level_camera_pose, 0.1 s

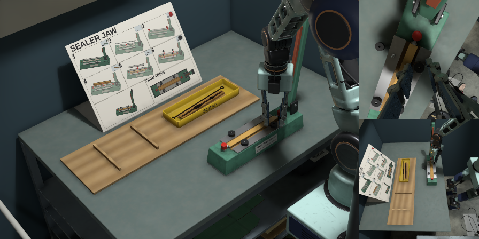R 202 1061 1336, 0 100 0, 97 0 -23, 30. Base. Camera 1151, -5 61 79, 100 8 0
R550765584500600500597500477030 B500500500

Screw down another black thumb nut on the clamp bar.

R550765584500600500596500528030
